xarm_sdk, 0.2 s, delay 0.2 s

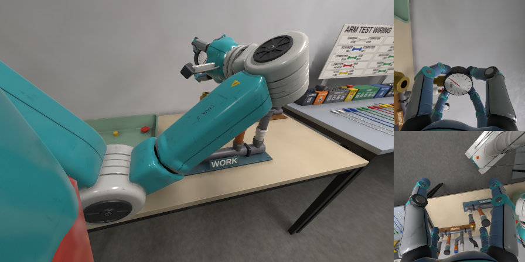R 487 -99 460, 0 0 -100, 0 100 0, 126, tips 0 -73 123, 72 0 123, 0 72 123, -72 0 123. L 437 309 372, 39 92 2, -72 29 63, 43, tips 0 27 123, 29 0 122, 0 -29 122, -27 0 122. Base. Head 43 33. Camera 142 60 399, 61 57 -55, 68 -73 0
right.set_servo_cartesian([486.9, -99.5, 460.1, -180.0, -0.1, -180.0])
right.set_gripper_position(850)
right.move_thumb(0.0, -72.6, 123.2)
right.move_index(72.4, 0.0, 123.3)
right.move_middle(0.0, 72.4, 123.3)
right.move_ring(-72.4, 0.0, 123.3)
left.set_servo_cartesian([437.1, 308.6, 371.7, 88.3, 50.7, 155.8])
left.set_gripper_position(287)
left.move_thumb(0.0, 26.8, 122.7)
left.move_index(29.5, 0.0, 122.4)
left.move_middle(0.0, -29.2, 122.4)
left.move_ring(-26.5, 0.0, 122.3)
base.move(0.0, 0.0, 0.0)
head.move(42.9, 33.2)

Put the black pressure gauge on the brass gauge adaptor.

right.set_servo_cartesian([486.5, -99.2, 460.2, -180.0, -0.2, -180.0])
right.move_thumb(0.0, -72.5, 123.2)
right.move_index(72.3, 0.0, 123.3)
right.move_middle(0.0, 72.3, 123.3)
right.move_ring(-72.3, 0.0, 123.3)
left.set_servo_cartesian([439.5, 297.0, 368.2, 89.2, 45.3, 156.6])
left.set_gripper_position(187)
left.move_thumb(0.0, 2.2, 110.5)
left.move_index(-4.5, -2.0, 104.4)
left.move_middle(0.0, 5.8, 104.4)
left.move_ring(5.5, -2.0, 103.3)
base.move(0.0, 0.1, 0.0)
